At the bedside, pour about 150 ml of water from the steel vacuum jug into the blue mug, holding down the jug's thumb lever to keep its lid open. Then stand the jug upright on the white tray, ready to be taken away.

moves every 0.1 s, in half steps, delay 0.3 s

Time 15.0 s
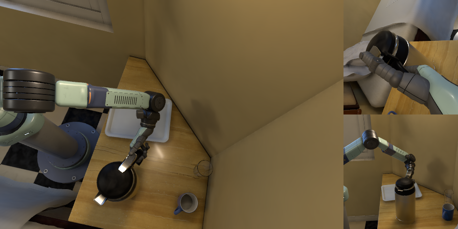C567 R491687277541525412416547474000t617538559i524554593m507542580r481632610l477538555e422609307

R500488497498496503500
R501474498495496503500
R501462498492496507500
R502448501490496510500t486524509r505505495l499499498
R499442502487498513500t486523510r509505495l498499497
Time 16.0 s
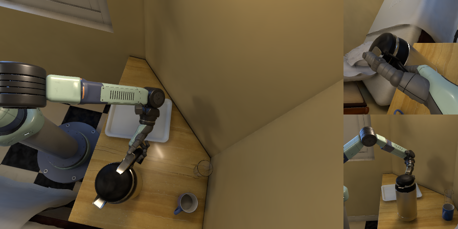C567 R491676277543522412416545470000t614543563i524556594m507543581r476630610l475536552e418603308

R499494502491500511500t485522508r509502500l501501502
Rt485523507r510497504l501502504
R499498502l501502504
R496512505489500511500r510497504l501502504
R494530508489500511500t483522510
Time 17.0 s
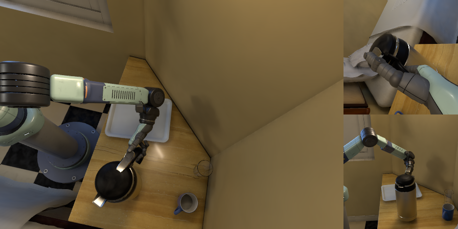C567 R491681278543520412416544469000t614545563i524556594m507543581r475630611l478537553e421607308

R500510500495500506500l499500503e508510503
R502502501495500509500r509505495l498501504e503504502
Rt484524507r509506495e503504505
R499500502r509506495
Rr509506496l498502503
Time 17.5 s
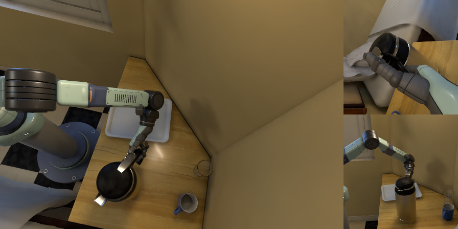C567 R491686278543519412416545469000t614544563i524557594m506544581r476632608l477536554e422610307

hold
Rt494508504i501501504m500501505r509499502l500501501
Rt499494499i502506505m500503507r510498503l501501502
Ri502507505m499504507r510497504l501501503
Rt500495497i501508505m499505507l500501504
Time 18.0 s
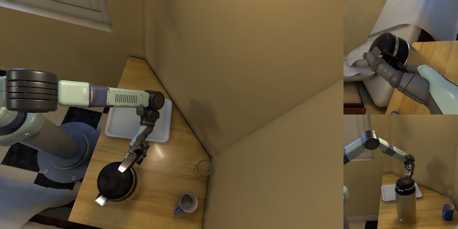C567 R491686278543520412416544469000t614544562i525557595m506544582r477633608l476537553e422610307

R498506499501500498500t501497499i502508504m499505507r509499501
Rt500498501i502508504m499506507r509501499l499499499
Ri497495502m500506507r509504495l499498496
Ri497495502m500503505r509504495
Ri497495502m500500504r509504495
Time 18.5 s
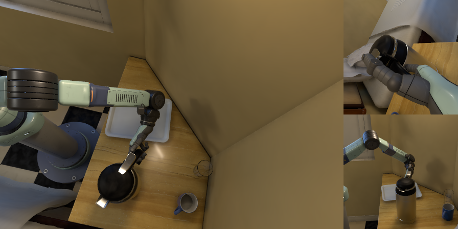C567 R491686278542520411416545470007t613538561i527569603m505552594r483631611l476538557e422610307

Ri497495502m500498503r507504496l500501500
Rm500496502r505503498l501501501
Ri497495501m500496502r502500501
Ri499495501m500497502r499497503
Ri500494501m499499503r497496504
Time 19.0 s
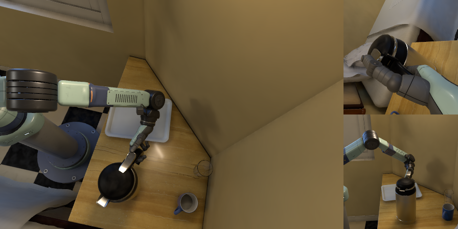C567 R491686278542520411416545471006t613537562i523563607m505554601r487635606l476537554e422610307

Ri501494501m499503505r495496504
R499506494501496498500i501494501m498506506r495496504
R499504494507496495500i500494501m500505505r497498502
R499502494511498493500i500494501m500503504r500501499
R497502495512498494500i500497502m501502504r504505496l499500500
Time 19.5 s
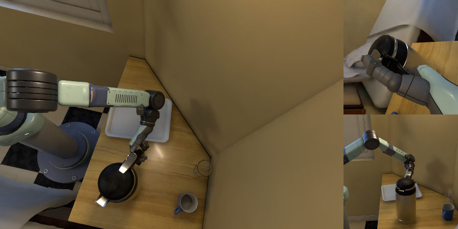C567 R491686278542520411415545470002t613537562i522555609m504553606r482632610l477537554e422610307

R498504496510498497500i500502503r504504496l499500501
Ri500509505m500502503r503502498
Rt500499500i500511505m500502503
Rt500498498i499511505m500502503r500499500l500501501
Rt499498497i500505503m500502503
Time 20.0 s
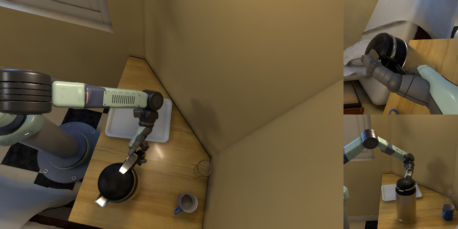C567 R491686277544523413418550472003t613537562i522552612m504558613r484634608l476537554e420608305

Rt501497499i501502502m500502503
Rt494512506i501500502m500502503
Rt492516510m500502503l500500501
Rt488520510i500501502m500502503l500499501
Rt483522509i500502502m500502503l500499500
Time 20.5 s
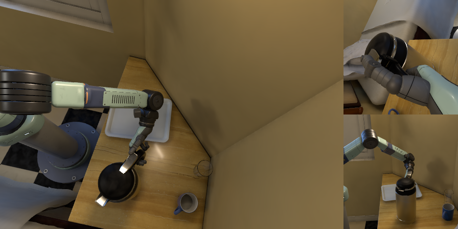C567 R491686277543524413418550473013t613534560i523564618m504561618r484633608l476538555e420608305

Rt480523509i501503502m500503503l500499499
Rt478522509i501502502
Rt477520510i501502502l499500498
Rt476518509i501501502r501501500l499501499
Rt477517509r502500501
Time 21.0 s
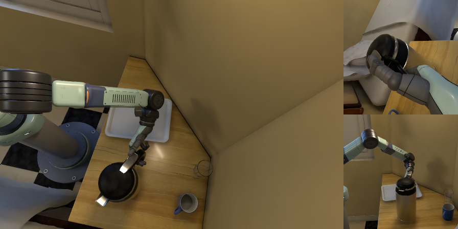C567 R491685278543524413417548473000t603552567i523567622m504565623r484633608l477536554e421608305

R499516494502498497500i500497500r503499502l500502501
Rt489509501i499498498r501501499l501500502
R499508494t490509498r502503497
Rt487511497r503504495l501499502
Rt510498492r504505494l500499502
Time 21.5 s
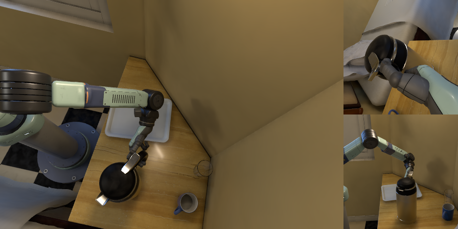C567 R491686278543524413417549473000t585566574i524567623m504566623r483632610l476538554e421608305

Rt517488488r504506494
Rt519485491r503504497l499500501
Rt518480493r503498503l499501499
Rt518475494i500500501r502496505l499502498
Rt516474494i499498501m500500501r500496505l499502497
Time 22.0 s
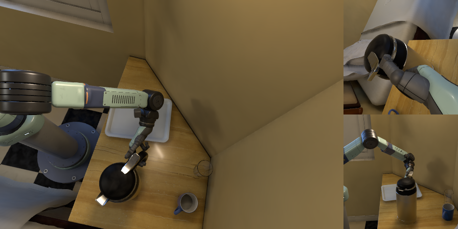C567 R491686277543524413418550473000t596563563i523567622m504566623r485636605l477536556e420608305

Rt512472491i499498501r499495505l500501498
Rt508476492i499499501r499494505l501499500
Rt506482493l501499501
Rt503489496r500501499l501498502
Rt502493497r501504496l501498503
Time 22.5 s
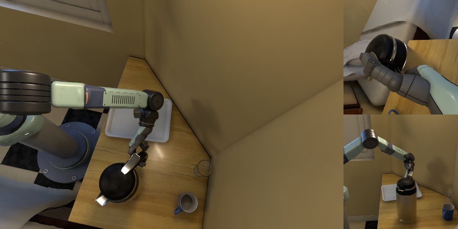C567 R491686277543524413418550473020t616530555i522565623m504566624r484633609l476538553e420608305

Rr502504496l500499503
Rr503504495
Rr504504495l499502500
R501500498r503505495l499502499
R508500493502500501500r502504497l499502498
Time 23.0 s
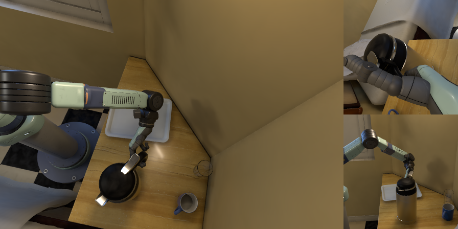C567 R491687277543524413418550473037t621513548i522565624m504566624r484633608l477536556e420608305

R515500487r501498503l499502497
R521500483r499496505l500501496
R521498483502498501500r497496505l501499499
R514498488r498494505
Ri500500501r499494505l500499502
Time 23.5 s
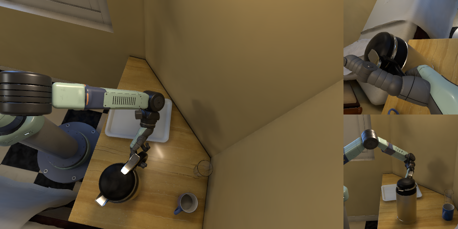C567 R492686276543525413418550474037t621513548i522565624m504566624r485637605l475539554e421608304

Rr502496503
R501500498i500499501r504500499l500500501
Ri500498500r506504495l500500501
Ri500497499r507504495l501499502
Rt497510507i499499500m500494501r508507493
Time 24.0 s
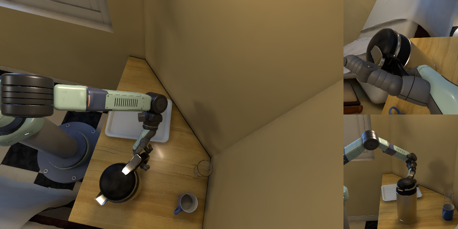C567 R495686275543526414418550474038t621513548i522567625m504566624r483630611l476537554e421610304

Rt496513509i500494500m500488495r508509492
Rt496513508m500488495r507506495l500500499
Rt497509505i500494500m501488494r506503499l499501499
Rm501489493r504499501
Rm501490493r502498503
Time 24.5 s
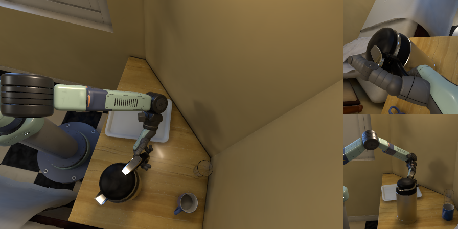C567 R495687275544526414418551474020t618525556i522564625m504555621r486632608l477536556e421610304

Rm500492494r500500501
Rr499500501
Rr498505497
Rr497508493
Rm500498498
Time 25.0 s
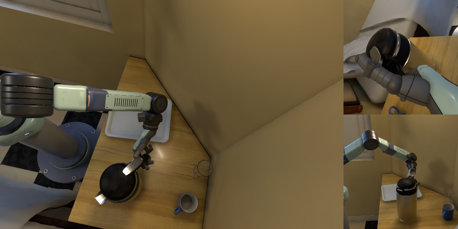C567 R495686275543526414418551474007t617529558i522561625m505542613r485630611l476537555e421610304

Rr502504496
Rm500498498r505504495
Rr509503496l501500499
Ri500494500m501495494r509502498
Ri499488495m501492491r509500500l501499499
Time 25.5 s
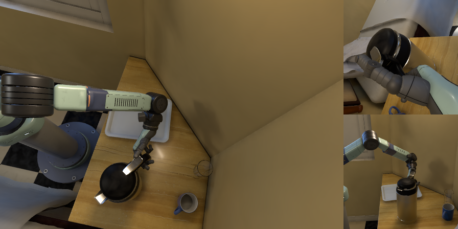C567 R495686275543526414418551474006t617530558i522560625m505541611r481635607l476537555e421610304

Rr510497503
Rr510496504l499500500
Ri500498499
Ri500500501m500494495r510496504l499501501
Ri501501501
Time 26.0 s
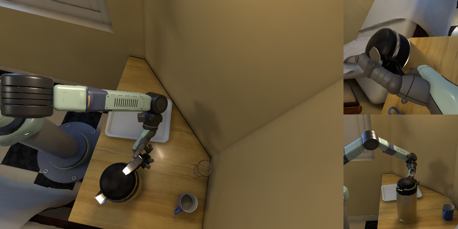C567 R494687275543527414418551475000t617530558i521552621m505538607r483634607l477536554e421610304

Rr509496503
Rr509497501
Ri500499500r508502497
Rr508504495
Ri500499500r508504495
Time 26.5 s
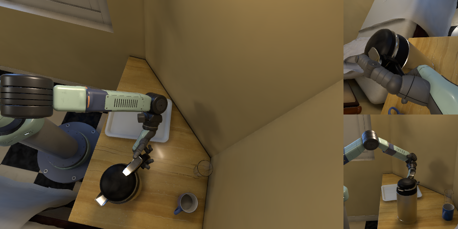C567 R494687274543527414418551475001t617530558i522554623m505538607r484633609l476537555e421610304

hold
Ri500499500
R503496500498498503500t495499511r507503497
Rt494498512i500499500r507500500
Rr507497503
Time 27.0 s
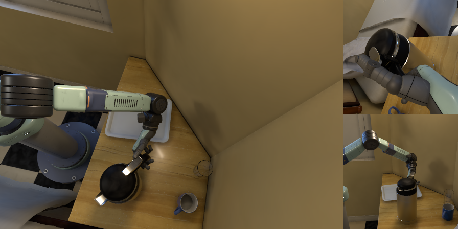C567 R494687274543526414418552475002t617530558i522555623m505538607r484634607l476537555e421610304

Rr507496504
Rt498500502i500499500r507496504
Rt498500502r507496504
hold
Rt499501502r507497502
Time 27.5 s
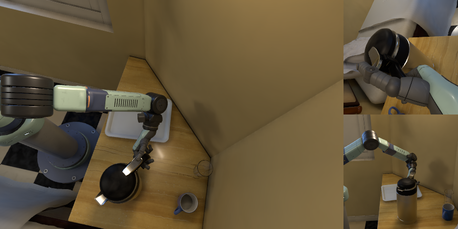C567 R494687275543527414418551475004t611527569i522556624m505538607r484633608l476537555e421610304

Rt499501502i500499499m501495496r506499500
R503496500t499501504r506503496
hold
hold
R502502501
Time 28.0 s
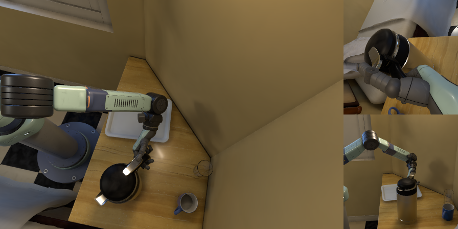C567 R494687275543527414418551475005t610527570i522556623m505538608r484632609l476537555e421610304

R503508502500498500500
R503514502
R505518504503496500500t500503496i500498499r499501500
R506520505t499505496i500496498r495499502
R505522507503498500500t496508498i499495498r491497503
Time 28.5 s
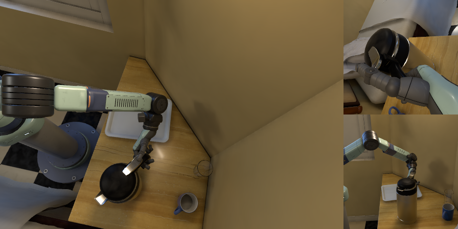C567 R495687275543526413418552475006t611526571i522556623m505538608r486633608l476537555e421610304

R507522508t493510505r497499501
R504524508502500497500t491514507r501501499
R504526508t490517509i500498499
hold
hold
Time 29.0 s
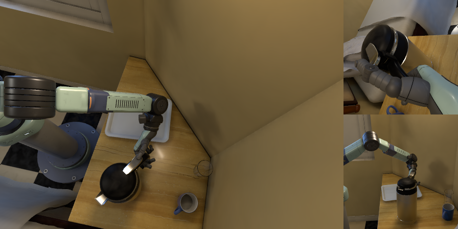C567 R496689275543528414418551475002t614526562i521551621m506535605r482633609l476537555e422612304

Rt497506507i500496498r501500500
Rt496511508
Rt495517507i501509503m499505506
Rt492523508i500506500m499509508
R502514504t490525509i499509502m499509508
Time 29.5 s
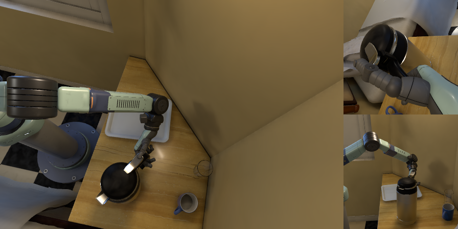C567 R496690275543528414417550475003t615523561i521549620m506535605r484634608l476537555e423612304

Ri498508501m499510507
Ri498512503m499510507
Ri497512503m500511506
Ri500511502m501511506
Ri502509501m502512505
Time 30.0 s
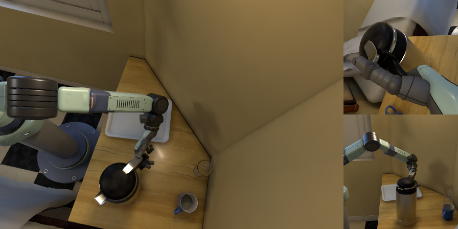C567 R496690275544528415417550475015t617526559i520562623m504551618r484634608l476537555e423612304

Ri503508500m502512505
Ri502508500m499513504
Ri502508500m498511502
Ri501509499m497510501
Ri501508499m498509500
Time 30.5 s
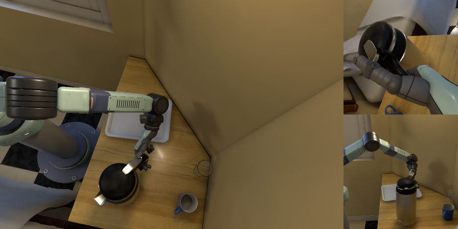C567 R496690276543529415418551475031t617527559i522577625m506569626r484634608l476537555e422612304

Ri501508499m499509500
Rm499509500
R497520500m500508499
R496524499
R495528496
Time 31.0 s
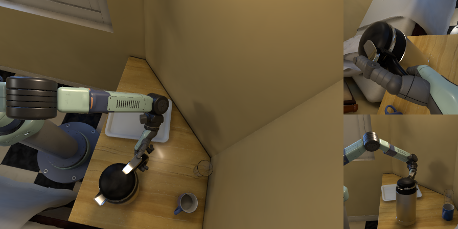C567 R496690276543529415418551475044t617527559i523589624m503584627r484634608l476537555e422612304

R494530495
R495520493i499500500
R495510496i498501501m501501500
R497506498i498500501m501501499
Ri499499501
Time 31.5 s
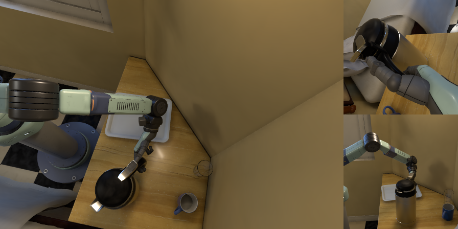C567 R495694275544528415418552475030t608545569i523590623m503589626r484634608l476537555e423613303

Ri499500501m501501499
hold
hold
R486500512
R471496523502502501500
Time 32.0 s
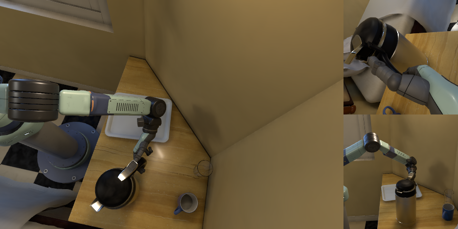C567 R495695274544527415419553475029t607546569i521590625m504590625r484634608l476537555e423613303

R458488533500504503500
R454478533499506502500
R454468523498506503500
R457460512499506502500
R464458500498506503500
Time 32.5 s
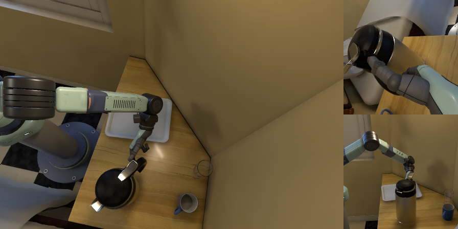C567 R490694278543528414418553476029t607546569i521591625m504590625r484634608l476537555e422611303

R470462497
R482474496
R492488497
hold
hold
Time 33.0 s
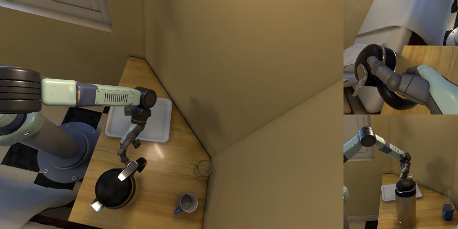C567 R481686280539527412417551478029t607546569i521591625m504591625r484634608l476537555e417603304

hold
Rt494512504i501495496m500494492r501484507l499501509
Rt478533510i502490482m500494489r502454504l495512527
Rt461545510i502492483m500496490r502448496l492526533
Rt466536507m500502495l493526525
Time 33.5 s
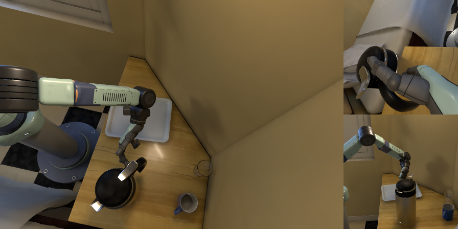C567 R481685280539527412417551479026t606548570i521589625m504589624r484631610l476537556e416602303

Rt478519502i501501494m500500496l497521511
Rt494505500i500500497l499510504
Rt494504500l500505502
hold
Rl500501500
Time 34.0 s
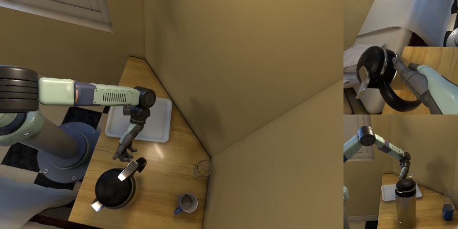C567 R481685280539527412417551479000t569592580i523581606m504585612r486579606l468565590e416602303

Rt507496498r501495503l498496502
Rt505497496
Rt505497495r501499503l500492497
Rt522485496r500511502l500492497
Rt526480497r500511502l501493496
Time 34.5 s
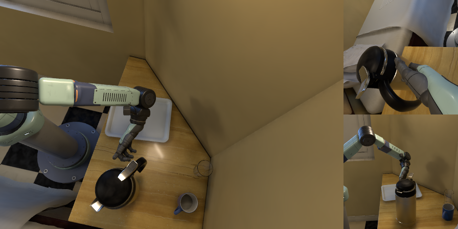C567 R481685280539527412417551479000t568593579i523581605m504584611r487577608l467566592e416602303

Rt525478497r500511501l501493496
Rt519478495r500508501l502494496
Rt515479495r500507501l502494496
Rt514479494r500505501l503495495
Rt511480493r500504502l502495495
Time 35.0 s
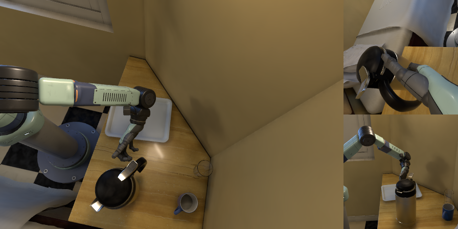C567 R481685280539527412417551479000t596572574i523581605m504584611r487587611l468555587e416602303

Rt509481493r500504502l502495495
Rt506484494r499504502l502496495
Rt505484494r499504501l502496495
Rt505483492r500504501l502496494
R501500498t504479491r500504501l501497494
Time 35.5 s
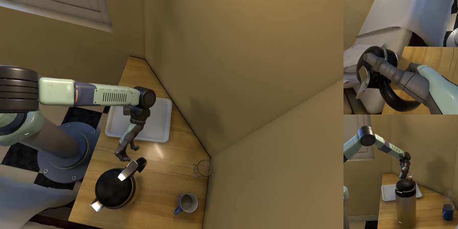C567 R481685280539527412417551479025t614542564i523581605m504584611r487596614l471547580e416602303

R511500489t503483492r500504501l501497494
R523500477r500504501l501498494
R532500469r500504501l501498494
R536500467r500504501l501498494
R537500466r500504500l501499494
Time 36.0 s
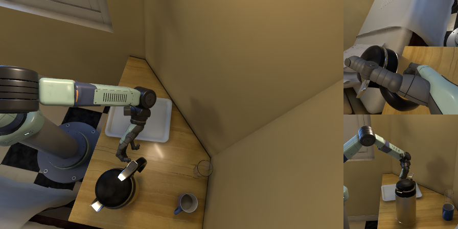C567 R482685278539527412417551479053t621515553i523581605m504584611r487603615l474541570e417603303

R539500467r500504500l501499494
R538496474501500498500r500505500l501500494
R538492484504500495500l501499495
R532488498509500492500r499504500l501499496
R525488507511500489500r499504500l501498497
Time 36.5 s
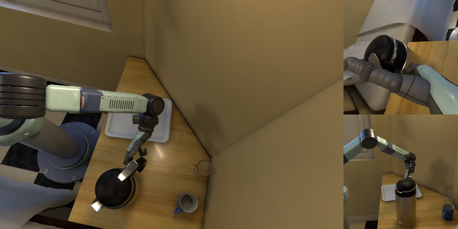C567 R490685271539527412417551479054t621513552i523581605m504584611r487609616l475540561e419607302

R515490510r499504500l500498497
Rr500504499
Rr500504499
Rr500504499
Rr500504499
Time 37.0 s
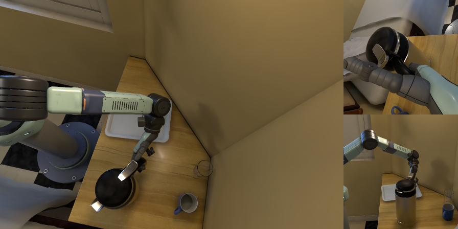C567 R495683271540530414419557482054t621513552i523581605m504584611r486616616l476537555e419608301

Rt498505505r500504499
Rt497510507r500504499
Rt493522512r500504499
Rt492524511r500504499
Rt492521509r500503499
Rt493514505
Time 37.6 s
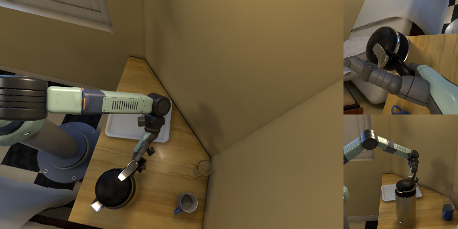C567 R496683271541530414420557482044t618523559i523581605m504584611r485624614l476537555e419608301

Rt495509503
Rt496505501
hold
hold
Rt502495498
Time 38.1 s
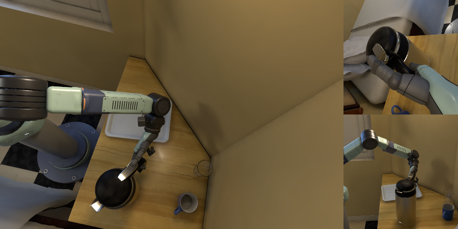C567 R496683271541530414420557482021t608547568i523581605m504584611r485627613l476537555e419608301

Rt496508504
Rt486520506
Rt482522506
Rt479522505
Rt478521505
R499506502t477520505
Rt475519506
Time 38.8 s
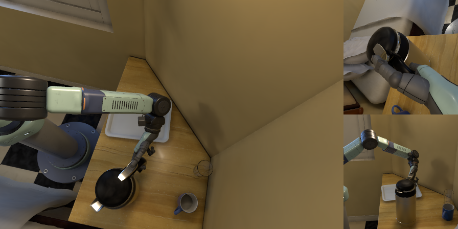C567 R496682271540530414419556482013t603555571i522583606m504584611r485627613l476537555e419608301

hold
Ri502496499
hold
hold
hold
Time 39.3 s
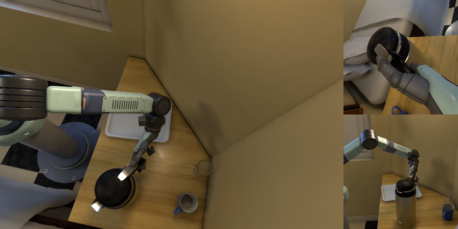C567 R496682272540530414419555482007t595562573i521585606m504584611r485627613l476537555e419608302

hold
R497512498498500499500
R495516496496500502500
R495520496492500507500
R495522493492500507500
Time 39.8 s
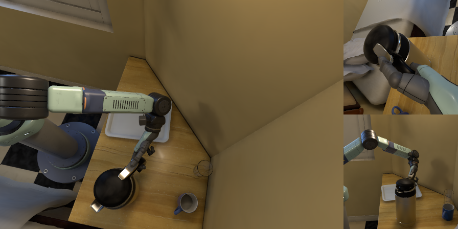C567 R496682272540530413418555481007t595563573i522585606m504584611r485627613l476537555e420608302

R495524493489500507500t483516500
R493526492489500507500t483516499i501499500
R493528492488500506500t484516498
R492528494488500506500t481517500
R492528494489500504500t481516500
